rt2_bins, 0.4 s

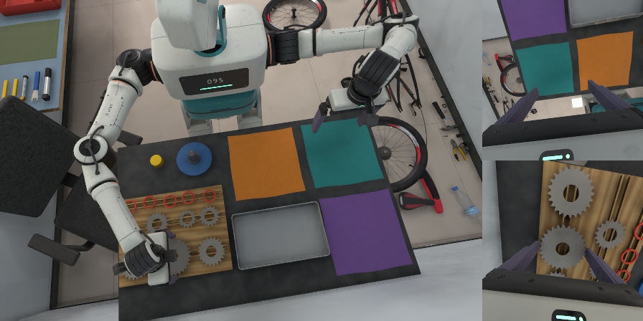R 621 -220 36, 0 0 -100, -100 0 0, 117. L 329 339 218, 0 0 -100, 0 -100 0, 128. Base. Camera 635 23 939, -32 2 -95, 15 99 -3

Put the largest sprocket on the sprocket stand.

0 114 132 165 128 128 128 40 128 128 128 128 128 128 0 128 128 128
